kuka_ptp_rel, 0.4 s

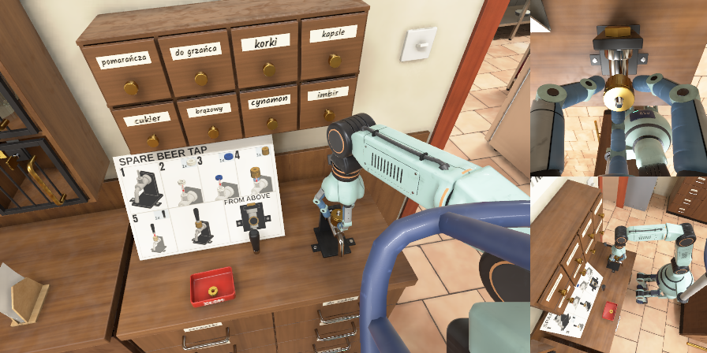R joints -6 6 83 -1 79 138, 467 49 134, 0 0 -100, -67 -74 0, 38, tips 0 -27 147, 24 13 146, -23 13 146. Torso joints 109. Base. Camera 66 345 746, 69 -20 -69, -33 -94 -6

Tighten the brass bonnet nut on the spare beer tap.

PTP_REL {A1 -0.07, A2 0.08, A3 -0.11, A4 -0.13, A5 0.16, A6 -47.72}
GRIP(40.8)
SET_thumb({thumb_x 0.0, thumb_y -1.0, thumb_z 0.0})
SET_index({index_x 0.7, index_y 0.9, index_z 1.0})
SET_middle({middle_x -0.9, middle_y 0.5, middle_z 0.0})
